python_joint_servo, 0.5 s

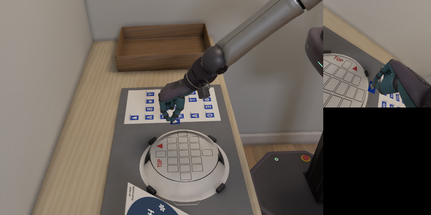R joints -49 56 -34 89 10 8 33, 638 216 111, 6 -1 -100, 99 -11 6, 0, tips 15 41 124, 17 53 125, 6 44 65, -10 41 58, -21 41 52. Torso joints 755. Base. Camera 636 947 750, 3 -77 -63, -100 0 -4
arm.servo_j([-0.849, 0.971, -0.594, 1.554, 0.179, 0.139, 0.571])
arm.gripper.move(0.000)
arm.move_thumb(0.015, 0.041, 0.124)
arm.move_index(0.017, 0.053, 0.125)
arm.move_middle(0.006, 0.044, 0.065)
arm.move_ring(-0.010, 0.041, 0.058)
arm.move_little(-0.021, 0.041, 0.052)
torso.move(0.755)
base.move(0.000, 0.000, 0.000)

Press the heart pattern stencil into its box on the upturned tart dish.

arm.servo_j([-0.928, 1.167, -0.687, 1.191, 0.223, 0.377, 0.714])
arm.move_thumb(0.016, 0.047, 0.122)
arm.move_index(0.017, 0.048, 0.123)
arm.move_middle(0.006, 0.045, 0.064)
arm.move_ring(-0.010, 0.042, 0.057)
